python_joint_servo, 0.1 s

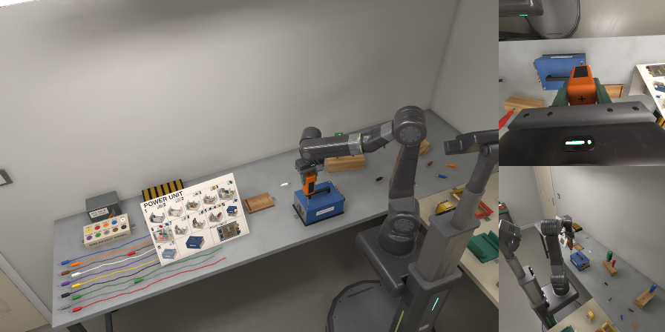R joints -55 14 93 0 73 52, 336 281 285, 0 0 -100, -6 100 0, 42. Torso joints 502. Base. Camera -732 833 1470, 71 -20 -67, -33 -94 -8
arm.servo_j([-0.959, 0.248, 1.620, 0.000, 1.269, 0.900])
arm.gripper.move(0.042)
torso.move(0.502)
base.move(0.000, 0.000, 0.000)

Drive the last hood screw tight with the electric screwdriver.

arm.servo_j([-0.960, 0.247, 1.615, 0.000, 1.275, 0.889])
arm.gripper.move(0.032)
